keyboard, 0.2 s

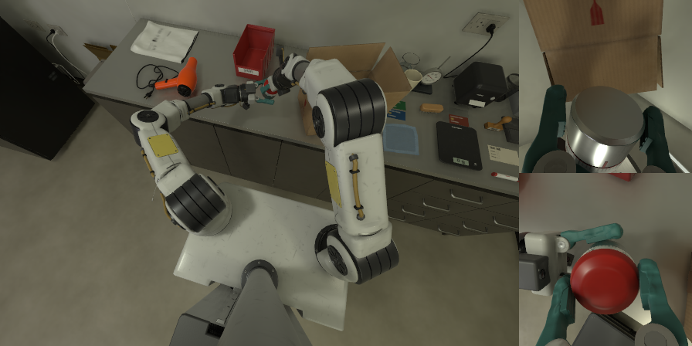R 48 551 575, -27 81 52, 89 1 46, 61. L 42 590 591, 99 4 14, -11 -39 92, 72. Camera 1609, 0 92 38, 100 0 0

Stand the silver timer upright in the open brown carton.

R> x9 L> a14 r1 s2
